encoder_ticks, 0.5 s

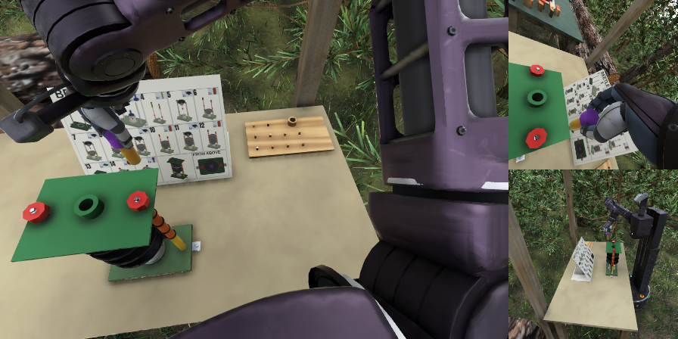R joints 125 21 -99 123 83 -65 78, 397 70 376, 0 -1 -100, 86 51 0, 22, tips 13 21 104, 20 56 105, 5 55 105, -8 35 48, -18 34 44. Torso joints 662. Base. Camera 116 -28 630, 51 -20 -84, -37 -93 0
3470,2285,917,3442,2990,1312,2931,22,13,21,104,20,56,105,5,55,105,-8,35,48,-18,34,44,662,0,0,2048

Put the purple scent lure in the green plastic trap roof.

3453,2129,963,3379,2991,1362,2897,8,15,43,97,18,44,102,5,44,101,-8,35,48,-18,34,44,662,0,0,2048
